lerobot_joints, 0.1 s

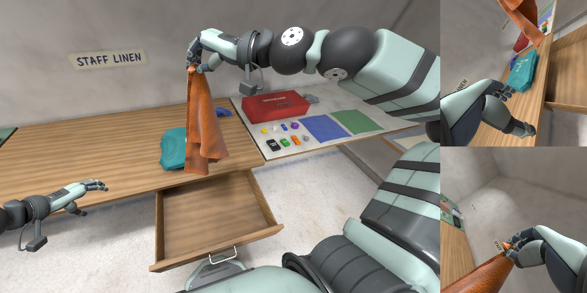R joints 144 53 73 113 24 -3 -51, 497 -60 1392, 48 52 -71, 48 52 71, 0, tips 15 39 102, 22 48 105, 3 48 105, -10 44 102. L joints 147 98 47 124 58 -8 -96, 420 320 1054, 15 -11 -98, -77 61 -18, 71, tips 12 2 104, 18 -81 106, 3 -81 105, -11 -81 102. Torso joints 797. Base. Head -15 48. Camera 129 -20 1529, 64 -17 -74, -26 -97 0
{"right_j1.pos": 144.4, "right_j2.pos": 52.8, "right_j3.pos": 73.1, "right_j4.pos": 112.6, "right_j5.pos": 24.3, "right_j6.pos": -3.4, "right_j7.pos": -51.4, "right_grip.pos": 0, "right_thumb_x.pos": 15.2, "right_thumb_y.pos": 39.2, "right_thumb_z.pos": 101.6, "right_index_x.pos": 22.4, "right_index_y.pos": 48.3, "right_index_z.pos": 105.0, "right_middle_x.pos": 3.3, "right_middle_y.pos": 47.9, "right_middle_z.pos": 105.0, "right_ring_x.pos": -10.1, "right_ring_y.pos": 43.8, "right_ring_z.pos": 102.0, "left_j1.pos": 147.3, "left_j2.pos": 98.4, "left_j3.pos": 46.6, "left_j4.pos": 123.5, "left_j5.pos": 57.8, "left_j6.pos": -8.4, "left_j7.pos": -96.5, "left_grip.pos": 87, "left_thumb_x.pos": 12.4, "left_thumb_y.pos": 2.2, "left_thumb_z.pos": 104.4, "left_index_x.pos": 17.7, "left_index_y.pos": -81.1, "left_index_z.pos": 105.6, "left_middle_x.pos": 3.2, "left_middle_y.pos": -80.7, "left_middle_z.pos": 105.3, "left_ring_x.pos": -10.8, "left_ring_y.pos": -81.1, "left_ring_z.pos": 102.2, "t1.pos": 797.1, "forward.pos": 0.0, "left.pos": 0.0, "turn_left.pos": 0.0, "pan.pos": -15.1, "tilt.pos": 48.0}

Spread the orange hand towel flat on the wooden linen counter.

{"right_j1.pos": 144.4, "right_j2.pos": 52.4, "right_j3.pos": 73.2, "right_j4.pos": 112.6, "right_j5.pos": 24.4, "right_j6.pos": -3.2, "right_j7.pos": -51.2, "right_grip.pos": 0, "right_thumb_x.pos": 16.6, "right_thumb_y.pos": 58.3, "right_thumb_z.pos": 91.4, "right_index_x.pos": 17.2, "right_index_y.pos": 33.1, "right_index_z.pos": 98.0, "right_middle_x.pos": 3.4, "right_middle_y.pos": 41.2, "right_middle_z.pos": 101.6, "right_ring_x.pos": -10.1, "right_ring_y.pos": 43.7, "right_ring_z.pos": 102.0, "left_j1.pos": 147.3, "left_j2.pos": 98.6, "left_j3.pos": 46.7, "left_j4.pos": 123.3, "left_j5.pos": 57.9, "left_j6.pos": -8.6, "left_j7.pos": -96.8, "left_grip.pos": 87, "left_thumb_x.pos": 12.5, "left_thumb_y.pos": 2.1, "left_thumb_z.pos": 104.4, "left_index_x.pos": 17.7, "left_index_y.pos": -80.7, "left_index_z.pos": 105.6, "left_middle_x.pos": 3.3, "left_middle_y.pos": -81.0, "left_middle_z.pos": 105.2, "left_ring_x.pos": -10.8, "left_ring_y.pos": -81.1, "left_ring_z.pos": 102.2, "t1.pos": 797.2, "forward.pos": 0.0, "left.pos": 7.3, "turn_left.pos": 0.0, "pan.pos": -15.1, "tilt.pos": 47.9}
